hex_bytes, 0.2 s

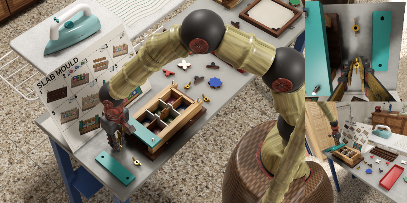R -128 1335 866, 1 100 0, -67 0 -74, 15. Base. Camera 2207, 0 78 62, 100 0 0

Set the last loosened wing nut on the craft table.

80580288F800800800FFF800800800
